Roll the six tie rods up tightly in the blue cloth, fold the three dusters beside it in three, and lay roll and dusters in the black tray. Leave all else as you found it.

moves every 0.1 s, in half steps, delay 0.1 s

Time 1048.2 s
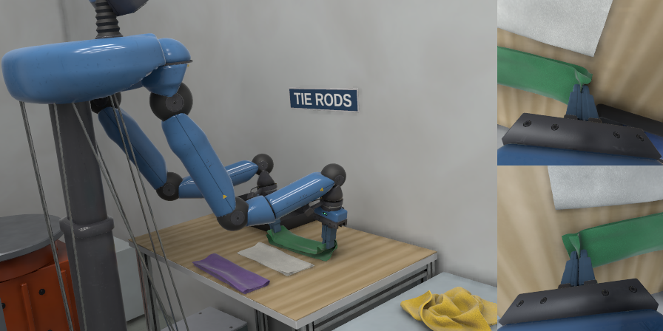C512 R550665673489598514436482575005e481622642 L512665718511599487436517575004e426617720

R505478504505500494500 L505478504506500492500
R504474506506500492500 L506474507508500492500
R504474506507500490500 L508474508509500491500
R506472507507502490500 L508474508507502490500
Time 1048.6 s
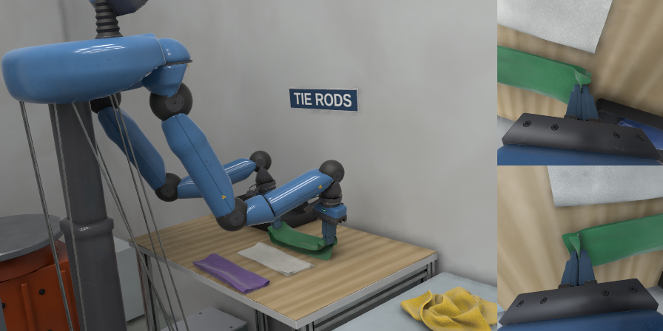C512 R551661674493598517436483574005e480622642 L513661719516598490437517576004e425617720

R506472505509502491500 L506474507506502492500
R506474505509500491500 L506474507508500492500
R505478504506500492500 L506478505508500492500
R503486503 L503488503
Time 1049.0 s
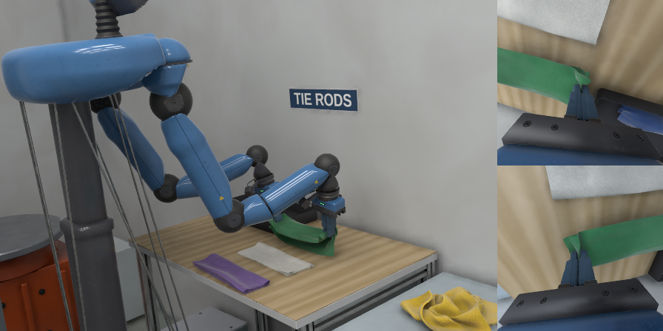C512 R552655676500597523435483574005e479623641 L514655721522597496439518577004e424618719

L500496500501500498500
R500500500 L500498500
hold
hold
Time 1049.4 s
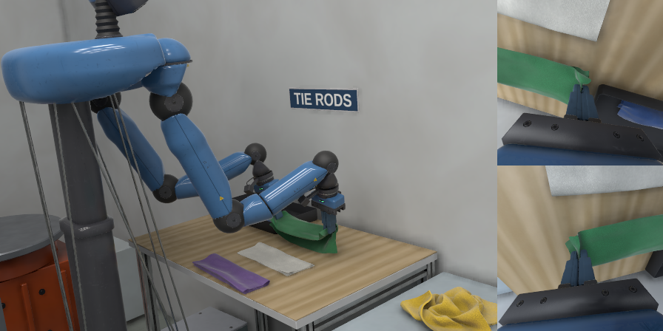C512 R552653676502597524435483574005e479623641 L514653721524597497439518577004e423618719

hold
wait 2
R499482506504500495500 L501484507502500496500
R501464513506500492500 L501466513506502492500
R497456521507500490500 L497458521509502491500
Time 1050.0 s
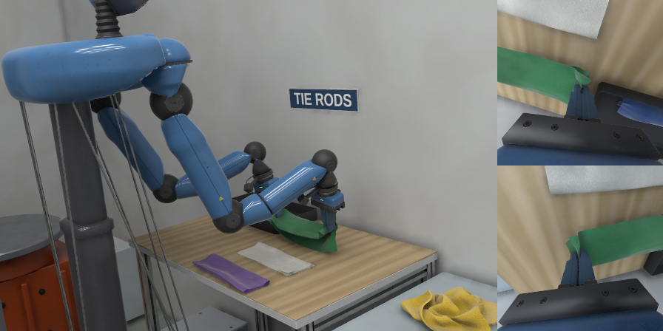C512 R552650677504597526434484574005e478623641 L515651722526596498439518578004e423618719

R495456526509502491500 L494458528509500491500
R486462536508502492500 L489462539506500492500
R480468546505500494500 L482468547505500494500
R473480556 L473480556
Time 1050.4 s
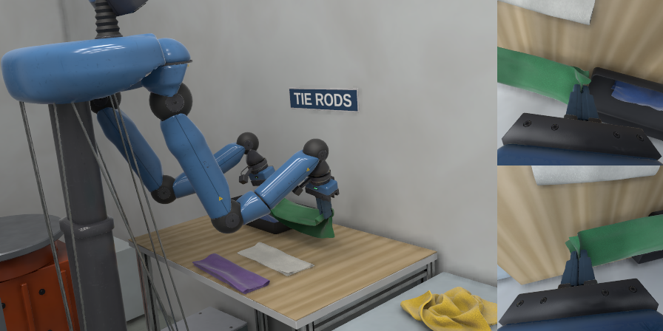C512 R550642684511595531434484573005e477623642 L513642729533594503441518579004e421619720

R467492564500500500500 L467492564502502501500
R464498567499502502500 L465498568
R462498566 L463500569499500502500
R463498564 L464500567
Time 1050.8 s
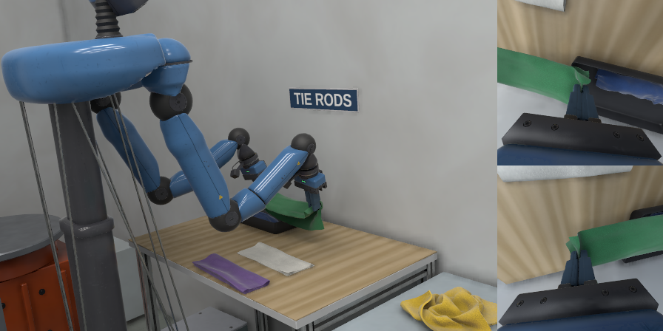C512 R544640696511595530434484574005e475623646 L507640741533594504442517580004e417621724

R464500565 L464498565
R464500565 L464498565
R463498564 L464500567
R462498566499502502500 L464500567501502503500
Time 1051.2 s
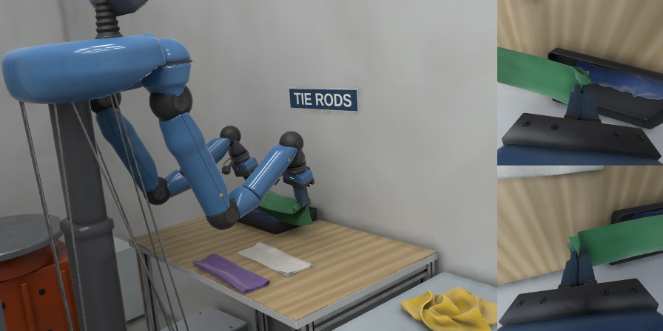C512 R535640712511595530434484574005e473623651 L498640758533594503442518579004e413622729

R462500566 L464500567
R464500565 L465500568
R464500565502500501500 L464500565
R463500564 L464498565
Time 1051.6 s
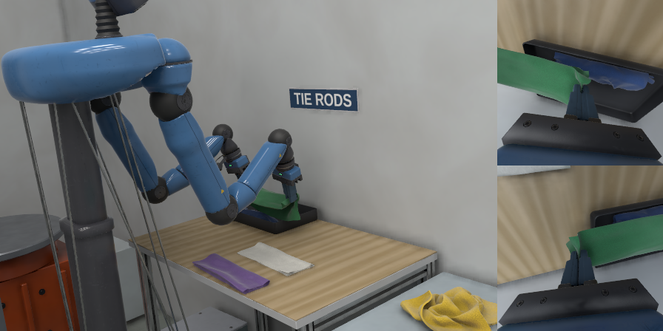C512 R526640727511595530435484575005e472622657 L490640773532595503443517580004e411622734

R463498564 L464498567499500502500
R464498565499500502500 L464498567
R463500564 L464500567
R462500566 L464500565
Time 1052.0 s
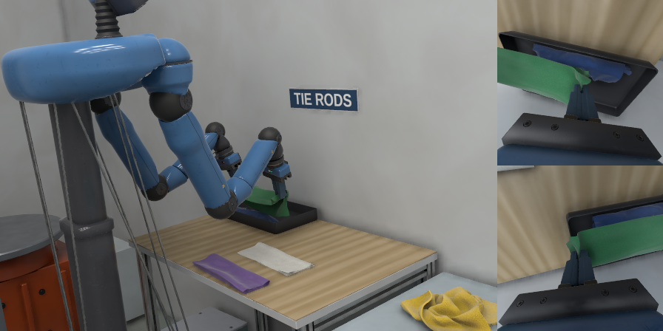C512 R518640742510595529436484575005e472619664 L481640788531595502443517580004e409621739

R465502563 L467500564
R473506551500502500500 L472506553501502503500
R481510538499502502500 L480512539
R488516527 L490516528499500502500
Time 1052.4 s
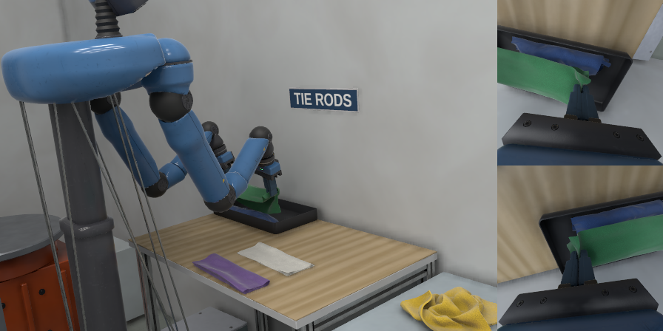C512 R511641754510595529436484575005e470616672 L475641801531595502443517581004e408620745

R493516521499500502500 L493516521
R497510512 L495510511499500502500
hold
hold
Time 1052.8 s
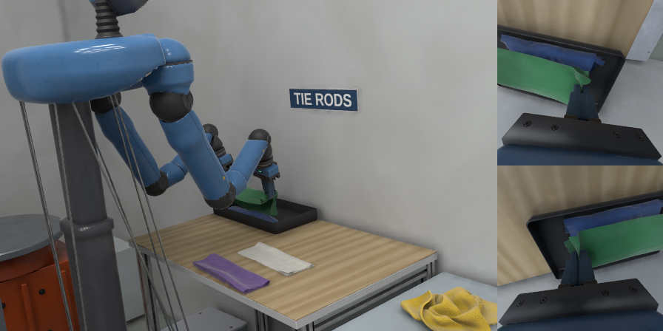C512 R510644758508596528437484576005e470615675 L473644805530596501443517580004e408619748

hold
hold
hold
R508510506499500502500 L509510509499500502500
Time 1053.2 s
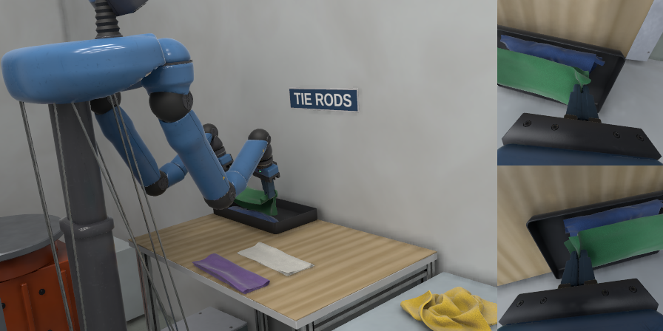C512 R510644758509596528436483575005e470615675 L473644804529596501443517580004e408619748

R518520513498500504500 L518518514
R523522517498500504500 L521522516499500502500
R521524516 L521524516497500503500
R518522514497500501500 L519522515497500503500
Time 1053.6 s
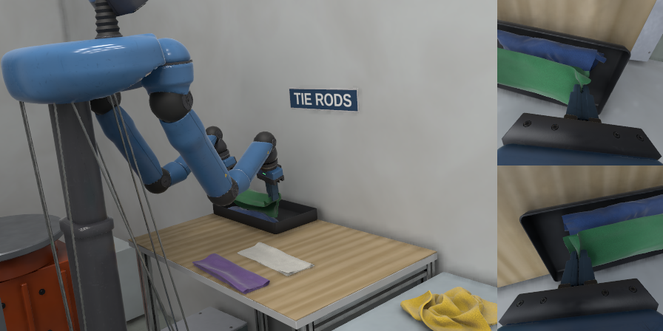C512 R513648761506596527437483576005e473613677 L477648807528596500443517580004e410617750

R517520512497500503500 L517520512498500504500
R516520509 L515520511
R514522508499500502500 L513522510499500502500
R513522510498500504500 L513522510498500504500
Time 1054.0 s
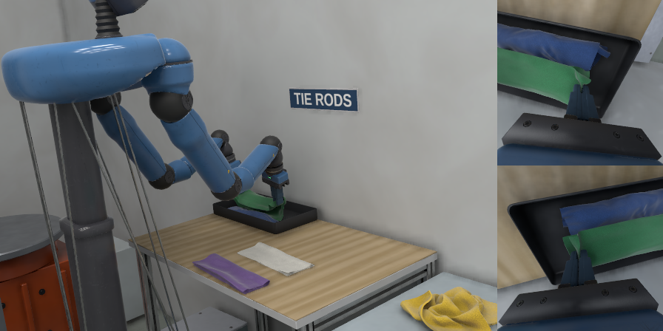C512 R517653764504597525437483576005e475610680 L481653810526597498442517580004e414615753

R515520511498500504500 L513520510
R513518510 L513518510499500502500
R513516510497500501500 L513516510497500501500
R513516510 L513514510499500502500
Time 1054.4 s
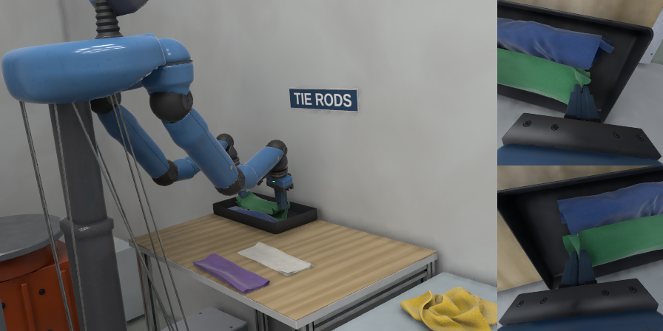C512 R520658766502597524437483576005e478607683 L484658813524597496442517580004e416612755

R515514511499500502500 L513514510499500502500
R513514510499500502500 L515514511499500502500
R513514510499500502500 L513516510498500504500
R514516508497500503500 L513514510
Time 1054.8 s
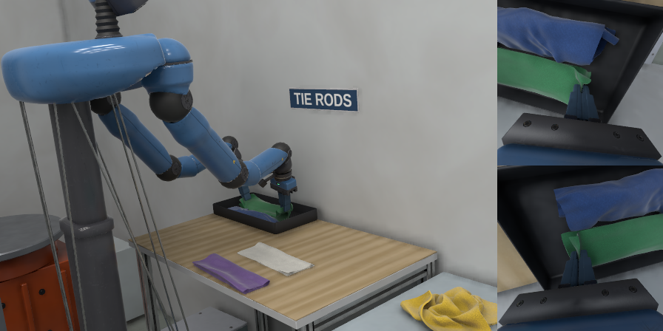C512 R523662769501597523437483576005e481603687 L487662815522597495442517579004e420609758

R514514508 L511514509497500501500
R510514507498500504500 L509514509497500503500
R506514505498500504500 L508514506498500504500
R505512504498500504500 L505514502498500504500
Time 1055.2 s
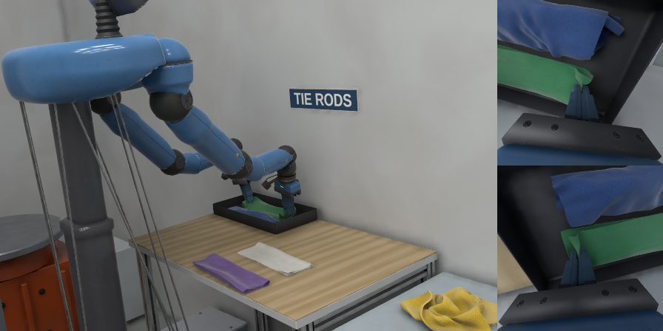C512 R526665771498598521438483576005e485597691 L489665817520598493441517579004e423605762

R502512501 L502512501
R500510500497500501500 L500510500499500502500
R500510500 L498510499
L500506500
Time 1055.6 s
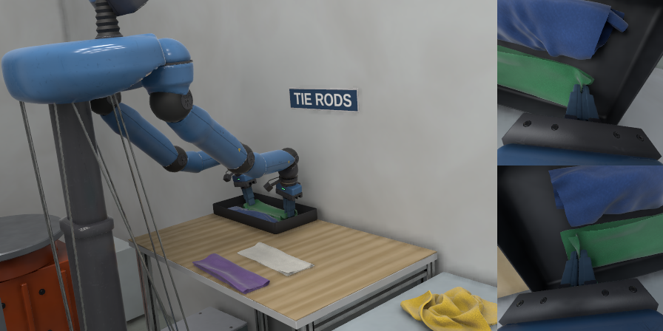C512 R526668771496598519438483577005e487593694 L490668817518598492441517579004e425602764

hold
hold
hold
R495500496 L498500499
R492500492500500500510 L496500500500500500504
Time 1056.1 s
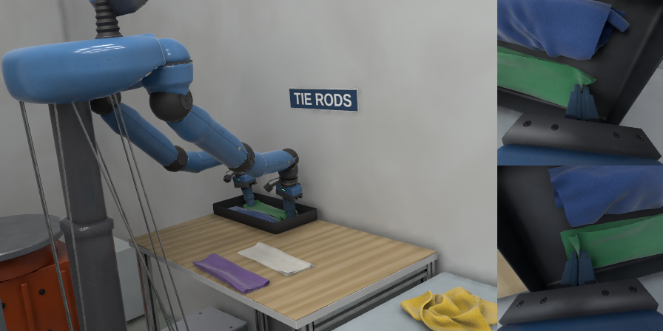C512 R526668771496598519438483577005e487592694 L490669817518598492441517579004e425602764

R494500493500500500503 L495498502
R501498494500500500509 L495498502500500500511
R503498493 L494498504
R503498493500500500508 L496498505500500500520
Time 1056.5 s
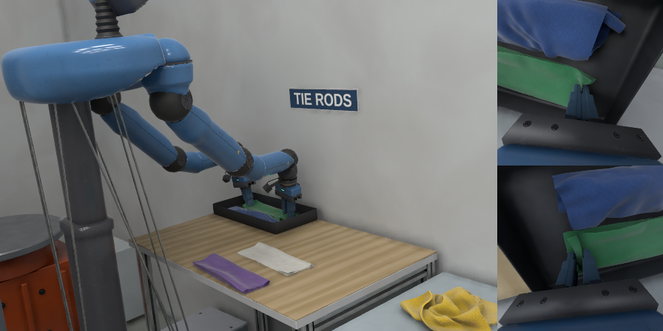C512 R526668770496598519438483577010e486595692 L489669818518598492441517579011e425602764

R503498493 L496498505
R505498494500500500526 L495496506500500500509
R504496495 L495496506
R505496494500500500508 L496498505500500500509
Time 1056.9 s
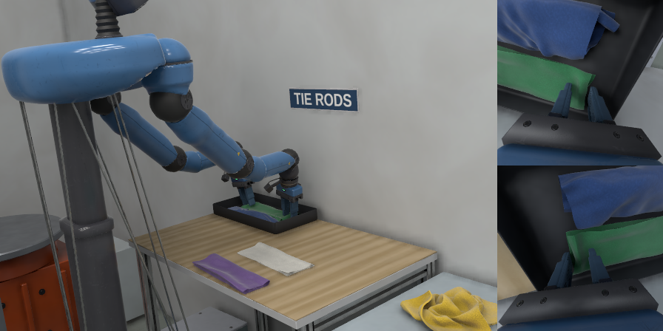C512 R527668768496598519438483577033e486596691 L488668819518598492441517579033e424602764

R505498494 L496498505
R505496494 L495494506
R502488495 L496488505
R502480496 L497480501
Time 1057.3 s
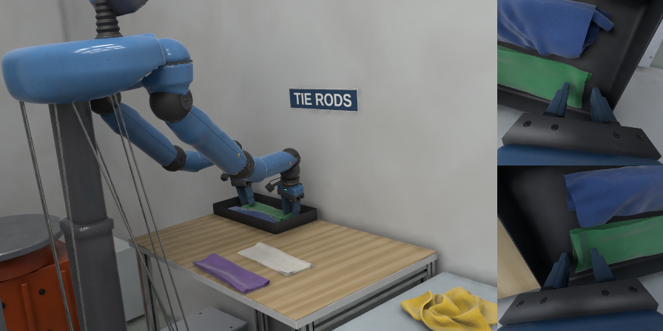C512 R528667767496598519438483577041e486597690 L487667821518598492441517579042e424602765

R501476498 L497476501
R501476498 L497476501
R501476498 L500476500
R501478498 L500478500
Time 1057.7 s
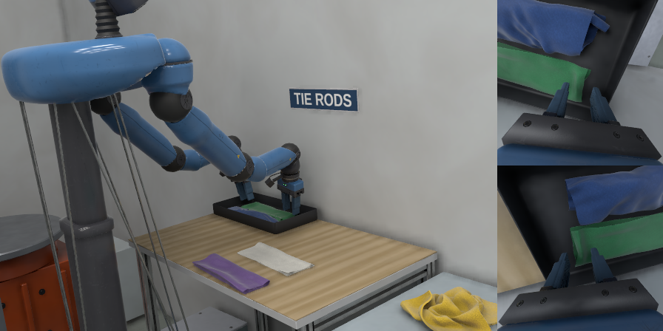C512 R528662766496598519438483577041e486598689 L487662821518598492441517579042e424602765

R500486500 L500486500
hold
hold
hold
R499492482499502497500 L492492494502502501500
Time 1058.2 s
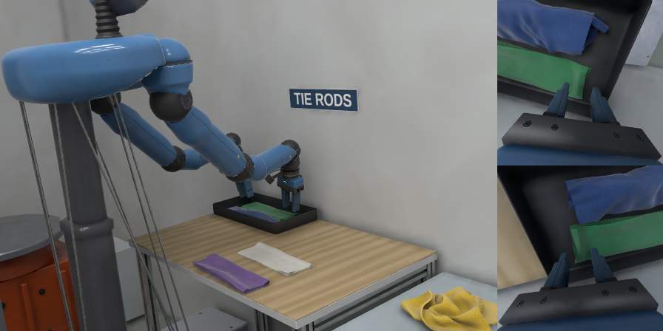C512 R528660766496598519438483577041e486598689 L487660821518598492441517579042e424602765

R499484462500506496503 L483484488504502500503
R499480447501506494500 L478480479509504500500
R501478439500506491500 L479478473510504498500
R500482432499504493500 L485482456507504499500
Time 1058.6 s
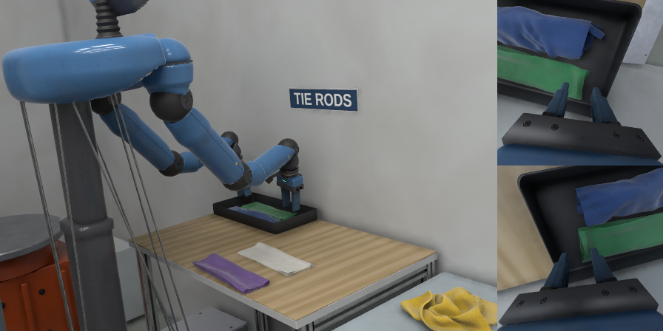C512 R528658761499598519440484578041e483605682 L484658819518598494442515580043e421607761

R498490427499502497500 L491488437504502500500
R498498420498502499500 L499496419
R498504416 L506502407
R496504415498500499500 L509504401501500503500
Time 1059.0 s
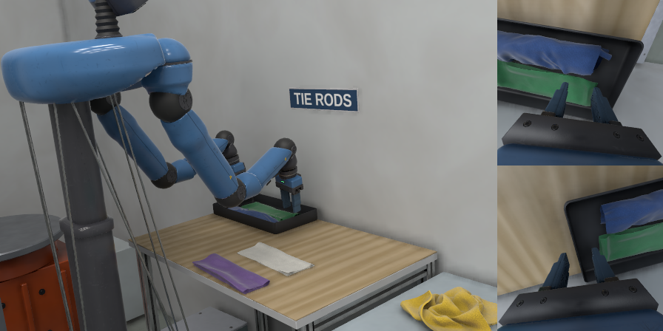C512 R528654743504598519441487580044e478614671 L482654805519598499444511582045e416615751

R495504417 L509504401
R495504417498500499500 L509504401500500500500
R495506417 L508504403
R497506418 L508506403
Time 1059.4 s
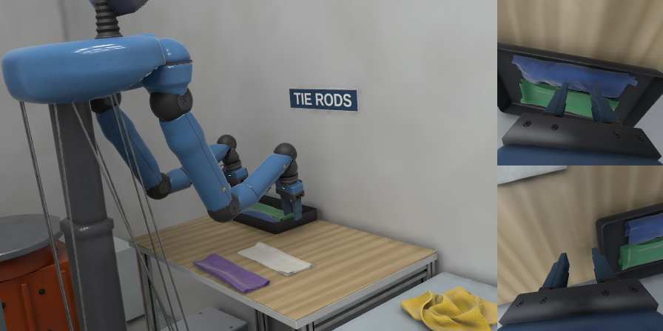C512 R527655725505598518441488580044e472621658 L484655783518598500443510582045e411621738

R497504418498500499500 L510506404500500500500
R497504418 L510504404
R497504418 L508502403
R495504417 L509504401
